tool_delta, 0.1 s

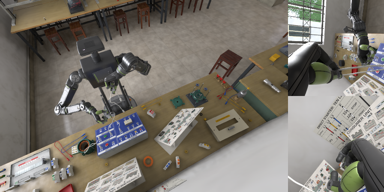R -294 883 359, 100 -1 6, 6 0 -100, 11, tips 18 29 106, 17 65 107, 6 43 74, -10 41 66, -21 39 60. L -215 652 422, -11 81 -58, 98 1 -18, 0, tips 13 -42 126, 17 -50 125, 6 -45 63, -10 -43 56, -22 -42 51. Base. Camera 2018, -4 86 51, 100 4 0

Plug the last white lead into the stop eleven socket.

R484467528503500500502t500498500i500501500m500500500r500500500l500500500 L500500500t504475490i505523489m500500501r500500500l501500500 B500500500
